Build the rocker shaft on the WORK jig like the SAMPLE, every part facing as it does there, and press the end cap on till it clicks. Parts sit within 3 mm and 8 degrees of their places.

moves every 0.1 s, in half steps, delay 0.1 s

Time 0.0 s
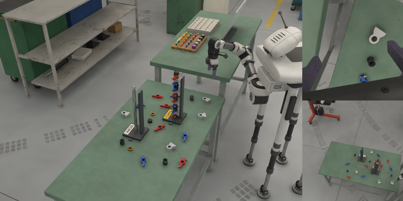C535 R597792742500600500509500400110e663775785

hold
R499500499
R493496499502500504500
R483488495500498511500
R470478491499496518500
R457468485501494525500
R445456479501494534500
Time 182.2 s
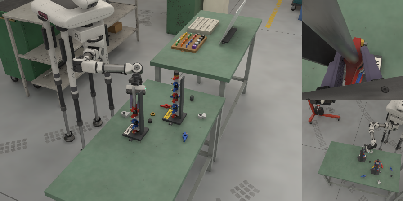C535 R469786640492571430401499511030e385745700

R500500500
hold
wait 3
R500486503
R500472508
R502468527
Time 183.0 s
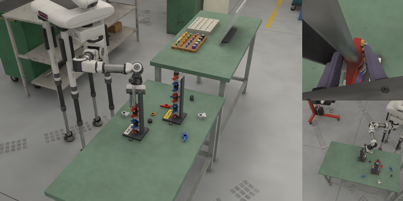C535 R469785640492571430401499511037e385744700

R506478546
R508486562
R507492569500498500511
R502504562499494501500
R498516547499488501500
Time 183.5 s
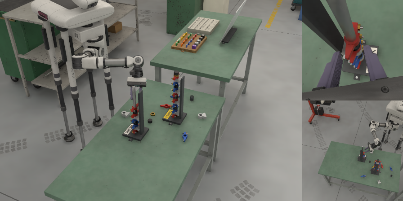C535 R470780653492571429400499510037e385741701

R491532533499480501500
R487542529499472499500
R488554530499464499500
R491562530499460499500
R497572530500458500500
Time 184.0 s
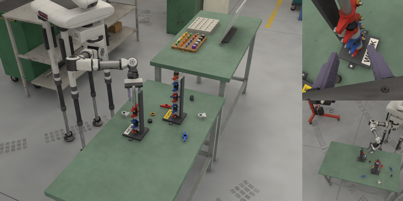C535 R468790662509569428401499487048e374744702

R498576528501460501500
R487570534504460501500
R472562542504460501500
R455552551503458500500
R444544557501458501500
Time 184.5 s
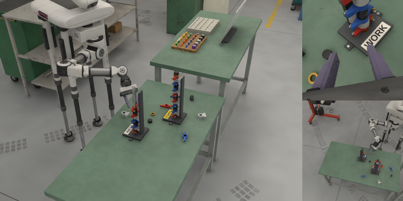C535 R464806671533570437411500454048e358754705

R436540561501458501500e389512569
R433536561501460501500e398502578
R439534558500464500500e408496579
R447532549501470499500
R466540531503476500500
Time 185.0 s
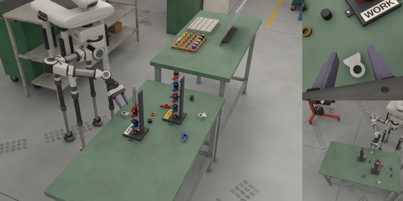C535 R449816686552570451432499427048e332757722

R485548513501484501500
R503546500
R508536494500498500500
R507520495
hold
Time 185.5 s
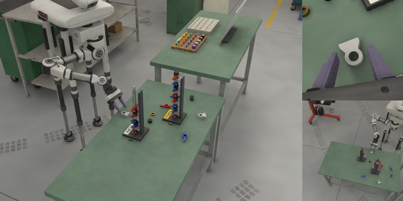C535 R447825689556571457439500420048e327762727

hold
hold
R503506497
R506514497
R506524497500502500500
R504526498e505522494
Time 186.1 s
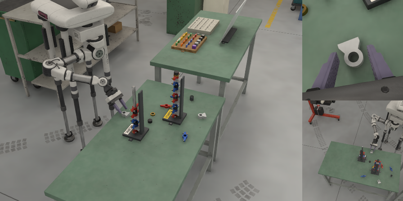C535 R448828688556571457439500420048e328765726

R503524500
R500516500500500500460
R500512500500500500460
R500506500500500500460
R500502500500500500460
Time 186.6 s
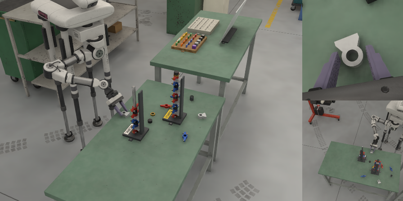C535 R449832688556571457439500421037e328769726

R499500499500500500467
hold
R500500500
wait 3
R500486500
R500468500
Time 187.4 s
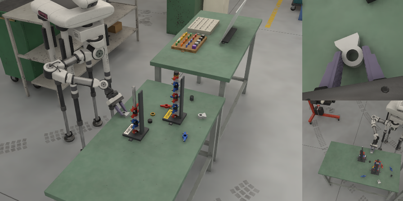C535 R448832688556571457439500421033e328769726

R501444499
R501428496e504434501
R505418486e508418500
R509412473e513414501
R514404461e518414501
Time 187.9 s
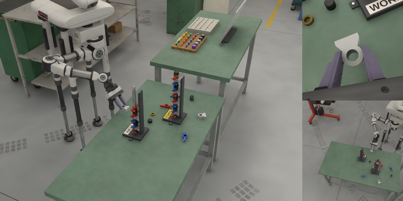C535 R449816686556571457439500421033e329757726

R517400458e521416503
R517396455
R517394455e518454501
R515394454e515484492
R515396454500498500500e518488489
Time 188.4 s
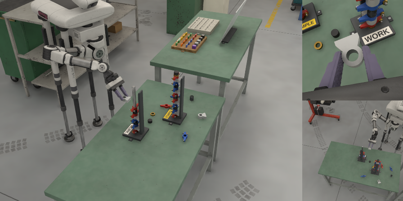C535 R453791675556571457439500421033e334738726

R517396455
R517396455e526490481
R517394455e530504471
R517398455
R517400455500498500500
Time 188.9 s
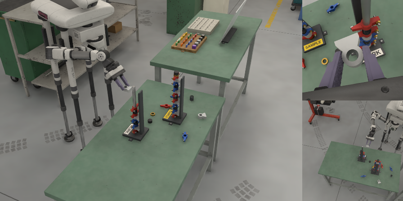C535 R456765664556571458440500420033e340736722

R515402460
R513414463e540496474
R513430466499500499500e540506472
R518454462e539506473
R525474458
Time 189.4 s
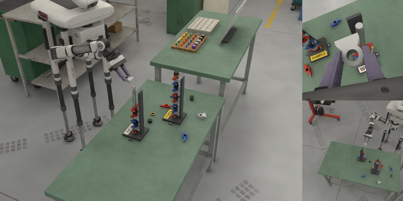C535 R460744654556571458440500420033e350733716

R534494452
R533508449
R529512456
R520510470
R511504485
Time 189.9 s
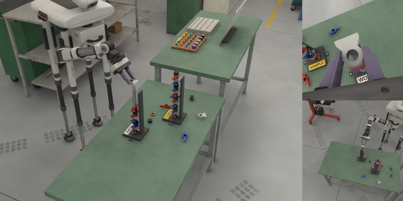C535 R468744642556571458440500420033e361733710

R504500496
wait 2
R500500500
hold
R504504498
R508510497
R508514497
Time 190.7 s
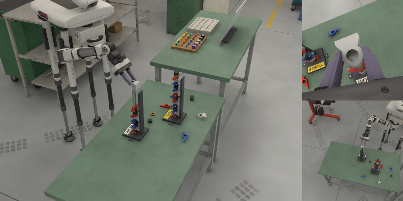C535 R469745641556571458440499420033e363734709

R504514498
R501514501500498500500
R499520501
R499540499
R500562500
